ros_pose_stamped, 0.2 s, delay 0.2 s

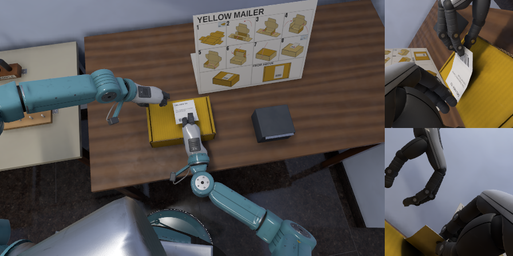R 485 -55 902, 76 18 -62, 61 14 78, 0, tips 15 41 123, 21 52 125, 4 53 124. L 532 61 917, 20 4 -98, -23 97 -1, 32, tips 15 -23 124, 21 -71 126, 5 -70 125. Base. Camera 164 -92 1736, 34 2 -94, 9 -100 1
right_pose: {position: {x: 0.4845, y: -0.0550, z: 0.9017}, orientation: {x: 0.559, y: 0.706, z: 0.340, w: 0.270}}
right_gripper: {position: 0.0000}
right_thumb: {thumb_x: 0.0152, thumb_y: 0.0414, thumb_z: 0.1235}
right_index: {index_x: 0.0210, index_y: 0.0516, index_z: 0.1253}
right_middle: {middle_x: 0.0043, middle_y: 0.0533, middle_z: 0.1244}
left_pose: {position: {x: 0.5317, y: 0.0607, z: 0.9166}, orientation: {x: -0.117, y: 0.988, z: 0.007, w: 0.103}}
left_gripper: {position: 0.0321}
left_thumb: {thumb_x: 0.0151, thumb_y: -0.0233, thumb_z: 0.1245}
left_index: {index_x: 0.0208, index_y: -0.0706, index_z: 0.1257}
left_middle: {middle_x: 0.0046, middle_y: -0.0704, middle_z: 0.1255}
base: {forward: 0.0000, left: 0.0000, turn_left: 0.000}

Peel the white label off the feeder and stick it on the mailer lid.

right_pose: {position: {x: 0.4759, y: -0.0569, z: 0.8783}, orientation: {x: 0.587, y: 0.740, z: 0.258, w: 0.204}}
right_thumb: {thumb_x: 0.0163, thumb_y: 0.0510, thumb_z: 0.1200}
right_index: {index_x: 0.0202, index_y: 0.0429, index_z: 0.1217}
right_middle: {middle_x: 0.0044, middle_y: 0.0506, middle_z: 0.1234}
left_pose: {position: {x: 0.5513, y: -0.0079, z: 0.9041}, orientation: {x: -0.117, y: 0.988, z: 0.007, w: 0.098}}
left_gripper: {position: 0.0315}
left_index: {index_x: 0.0208, index_y: -0.0702, index_z: 0.1258}
left_middle: {middle_x: 0.0046, middle_y: -0.0695, middle_z: 0.1250}
base: {forward: 0.0001, left: -0.0001, turn_left: 0.000}
